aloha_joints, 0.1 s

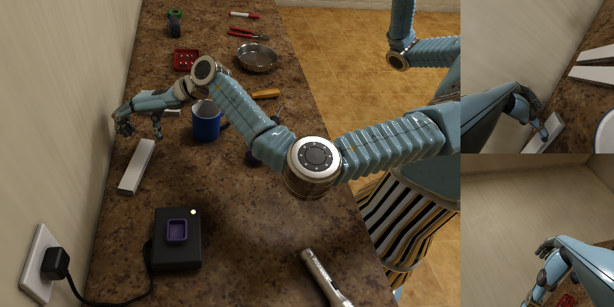R joints 42 36 2 134 -134 59 -91, 508 -39 374, 11 98 -17, 95 -5 30, 108, tips 16 23 126, 25 155 127, 7 155 127, -11 156 122, -28 156 103. L joints 49 71 -34 82 36 -71 44, 632 505 69, -12 23 -97, -88 -48 0, 58, tips 16 -52 128, 25 -126 127, 6 -127 127, -11 -127 122, -27 -130 106. Torso joints 383. Camera 136 834 655, 37 -54 -75, -77 -64 8
[0.849, 1.241, -0.597, 1.433, 0.620, -1.231, 0.772, 0.54, 0.016, -0.052, 0.128, 0.025, -0.126, 0.127, 0.006, -0.127, 0.127, -0.011, -0.127, 0.122, -0.027, -0.130, 0.106, 0.735, 0.625, 0.032, 2.344, -2.340, 1.027, -1.584, 1.00, 0.016, 0.023, 0.126, 0.025, 0.155, 0.127, 0.007, 0.155, 0.127, -0.011, 0.156, 0.122, -0.028, 0.156, 0.103, 0.383]

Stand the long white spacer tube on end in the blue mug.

[0.815, 1.219, -0.604, 1.400, 0.590, -1.179, 0.784, 0.54, 0.016, -0.052, 0.127, 0.025, -0.127, 0.127, 0.006, -0.127, 0.127, -0.011, -0.127, 0.122, -0.027, -0.130, 0.106, 0.735, 0.625, 0.032, 2.344, -2.340, 1.027, -1.584, 1.00, 0.016, 0.023, 0.126, 0.025, 0.155, 0.127, 0.007, 0.155, 0.127, -0.011, 0.156, 0.122, -0.028, 0.156, 0.103, 0.383]
